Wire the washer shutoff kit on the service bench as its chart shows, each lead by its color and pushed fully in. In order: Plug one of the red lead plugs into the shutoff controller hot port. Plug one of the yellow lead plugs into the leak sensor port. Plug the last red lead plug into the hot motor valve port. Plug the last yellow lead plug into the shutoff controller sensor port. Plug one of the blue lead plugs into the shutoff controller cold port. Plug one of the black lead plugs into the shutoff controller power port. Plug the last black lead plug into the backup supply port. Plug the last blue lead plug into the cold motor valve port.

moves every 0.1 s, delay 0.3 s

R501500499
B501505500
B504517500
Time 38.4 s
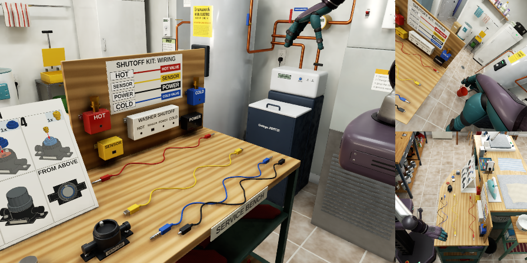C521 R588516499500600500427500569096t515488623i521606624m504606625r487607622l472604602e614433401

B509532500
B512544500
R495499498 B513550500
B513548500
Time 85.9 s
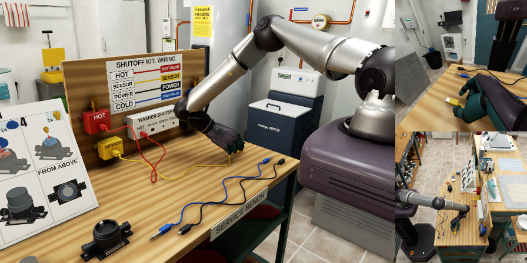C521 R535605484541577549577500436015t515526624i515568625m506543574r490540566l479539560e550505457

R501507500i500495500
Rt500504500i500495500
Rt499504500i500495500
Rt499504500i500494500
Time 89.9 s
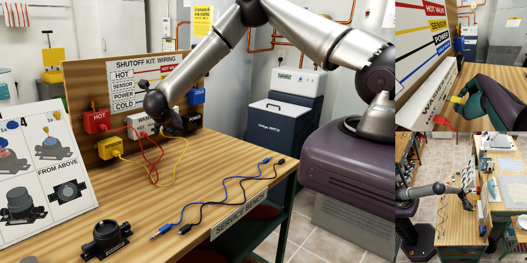C521 R468588479456578545571500570004t516533624i516559626m507545563r490543556l478542551e535489441

R497500507
R497500506
R497500504
hold
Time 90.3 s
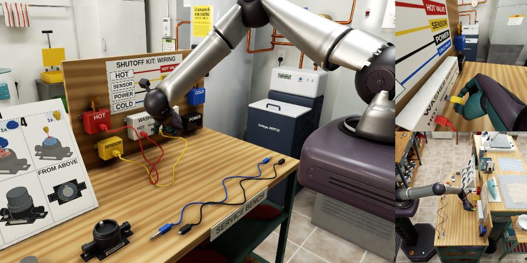C521 R467588480454577544571502571004t516533624i516559626m507545563r490543557l478542552e536489442

hold
R500499501
Rt502509497i502491497
Rt502511497i502489496r500500499
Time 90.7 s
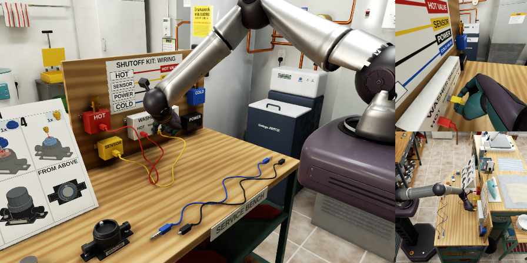C521 R466589481454577543571503571004t516533624i516559626m507545563r490543557l478542552e536490442

Rt502512496i502487495
Rt502514496i502486495m500500499l500500499
Rt503522492i504478491m499500500
Rt504528488i505473487
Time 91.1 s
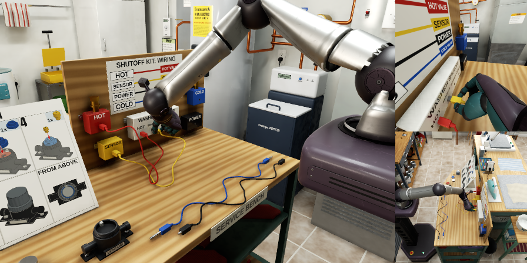C521 R466589481454577543571503571004t516533624i516559625m507545563r490543557l478542552e536490442

hold
R500499501t504528488i505473487m501500500
R498499501500499500500
R496499502500498500500
R493499503500497500500
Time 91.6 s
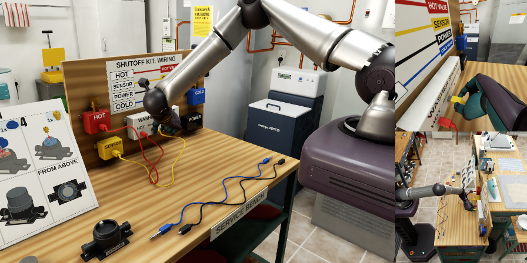C521 R466589481454577543571503571003t516534624i516559625m506545563r490543556l478542551e536490442

R491499504
R490499504
R489499505
R489499506
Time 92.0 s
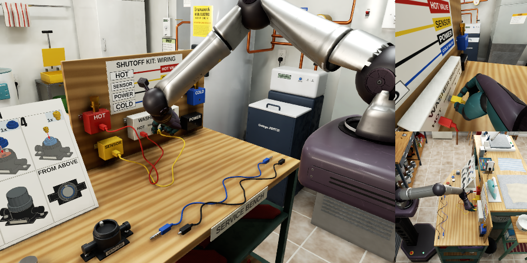C521 R465589481453577543570503572003t516534624i516559625m507545563r490543556l478542551e536490442

R490499505t503527488i505471486
R493499502500498501500
hold
hold
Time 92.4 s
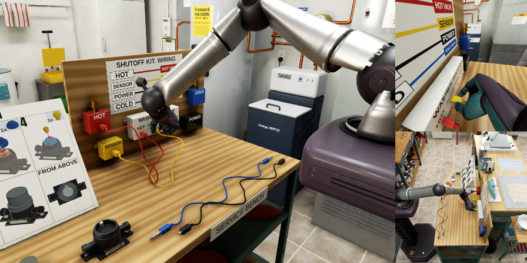C521 R464589483453578542569502572002t515535623i516560625m507545563r490543556l478542551e535492442

hold
hold
hold
R499499500
R504499499
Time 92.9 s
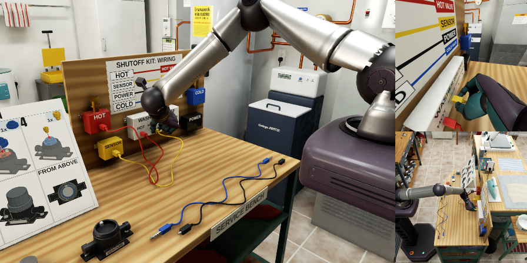C521 R463589483453578542569503572002t514536623i516560625m507545563r490543556l478542551e535492442

R504499499
Rt503520493i504477491
Rt500507498i501492498
R502498499t499499500i500501500
R503498498t499498500i500504500
